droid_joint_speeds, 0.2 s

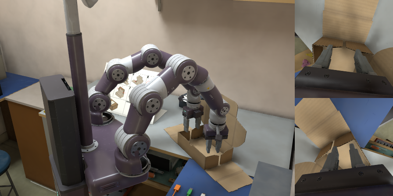R joints -1 21 24 97 9 36 -74, 452 -164 107, 3 9 -100, -92 38 1, 31. L joints -17 35 21 81 -1 44 -73, 495 59 84, 0 1 -100, 100 0 0, 59. Torso joints 664. Camera -271 -989 874, 40 81 -44, 90 -44 -1

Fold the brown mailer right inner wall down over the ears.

[0.38, 0.28, -0.12, -0.31, -0.41, 0.20, 0.76, 0.72, 0.00, 0.00, 0.00, 0.00, 0.00, 0.00, 0.00, 0.37, 0.000]
